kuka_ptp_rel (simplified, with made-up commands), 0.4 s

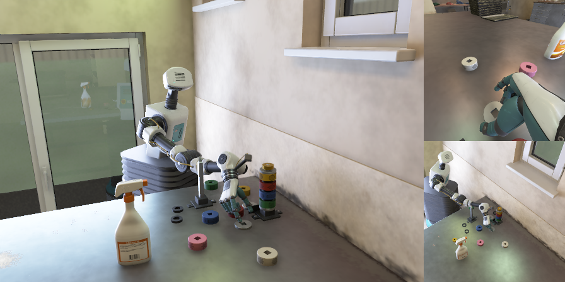R joints 82 10 37 -29 -66 93, 810 -427 51, 58 4 -82, 7 -100 0, 50, tips 16 2 124, 15 91 126, 7 44 75, -10 40 66, -21 39 59. Torso joints 141. Base. Camera 1416 -1449 665, -57 78 -27, 81 58 -3

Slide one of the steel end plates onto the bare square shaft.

PTP_REL {A1 -4.21, A2 0.22, A3 4.06, A4 0.55, A5 -0.06, A6 0.31}
